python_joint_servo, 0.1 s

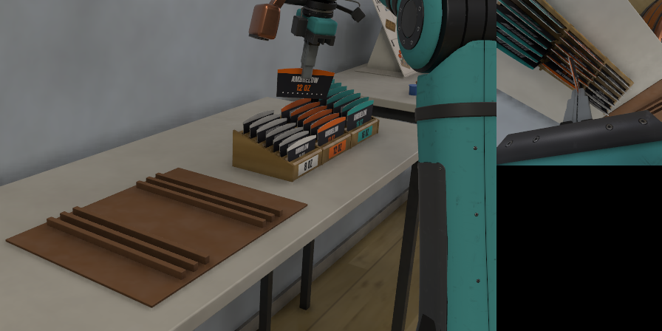R joints 50 12 78 6 84 -99, 560 -555 177, 15 -1 -99, -74 66 -11, 0. Camera 16 602 430, 48 -81 -34, -86 -51 2
arm.servo_j([0.870, 0.216, 1.354, 0.109, 1.468, -1.721])
arm.gripper.move(0.000)

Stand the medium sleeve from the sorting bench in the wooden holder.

arm.servo_j([0.832, 0.318, 1.203, 0.023, 1.601, -2.091])
